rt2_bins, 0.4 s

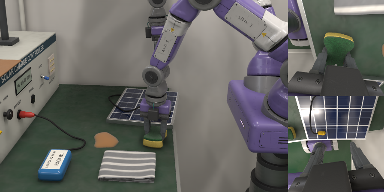R 409 -280 224, -7 0 -100, 6 -100 0, 70. L 412 -2 30, -2 -10 -99, 98 -20 0, 42. Camera 422 1091 592, 3 -93 -36, -100 -4 2

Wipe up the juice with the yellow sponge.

0 128 128 128 128 128 128 65 167 128 157 128 128 144 145
